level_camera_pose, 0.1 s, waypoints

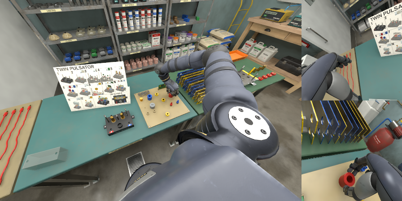R 160 568 534, 0 100 1, 90 1 -44, 31, tips 15 23 125, 24 70 126, 7 69 126, -10 40 66, -22 39 59. L -534 257 166, 0 100 0, 63 0 -78, 96, tips 15 12 123, 21 -106 124, 4 -106 125, -13 -107 122, -28 -104 102. Base. Head -39 51. Camera 605, 0 78 63, 100 0 0
R540642383500600501590501456031t500500500i500500500m500500500r500500500l500500500 L366564291500600500563500422096t500500500i500500500m500500500r500500500l500500500 B500500500 E500500

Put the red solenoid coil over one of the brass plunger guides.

R540642383500600501590501456015t500511497i499496499m500496498r500500497l501500498 B500500501 E501500
